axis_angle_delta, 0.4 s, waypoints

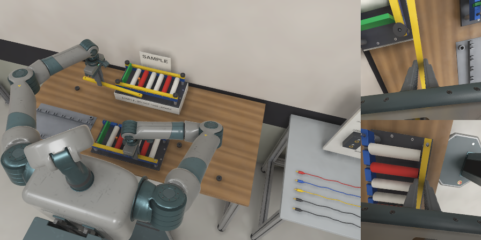R 390 34 879, 0 1 -100, -100 0 0, 15. L 723 361 936, 0 0 -100, -100 7 0, 15. Base. Camera -144 -332 2235, 50 13 -86, 28 -96 1

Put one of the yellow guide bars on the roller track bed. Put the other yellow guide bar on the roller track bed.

right position: 0.0 0.0 0.0; rotation: -1.00 0.09 0.00 0.8; gripper: 2.5
left position: 0.0 0.0 0.0; gripper: 0.0
base: 0.0 0.0 0.0
